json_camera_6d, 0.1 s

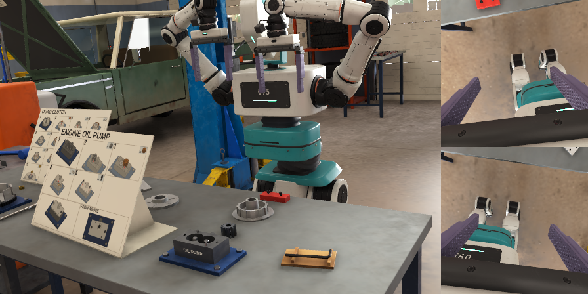R -25 -243 1643, 10 97 24, -81 -6 59, 128. L 194 -188 1507, 9 97 24, -81 -7 59, 128. Base. Camera 493, -10 -97 -24
{"right": {"position": [-0.025, -0.243, 1.643], "rotation": [-0.584, 0.246, -0.774, -0.806, -0.063, 0.588], "gripper": 0.128}, "left": {"position": [0.194, -0.188, 1.507], "rotation": [-0.584, 0.247, -0.773, -0.806, -0.065, 0.588], "gripper": 0.128}, "base": [0.000, 0.000, 0.000]}

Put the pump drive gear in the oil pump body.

{"right": {"position": [-0.026, -0.243, 1.643], "rotation": [-0.584, 0.247, -0.773, -0.806, -0.063, 0.588], "gripper": 0.128}, "left": {"position": [0.193, -0.187, 1.506], "rotation": [-0.584, 0.248, -0.773, -0.806, -0.065, 0.588], "gripper": 0.128}, "base": [0.014, -0.001, -0.057]}
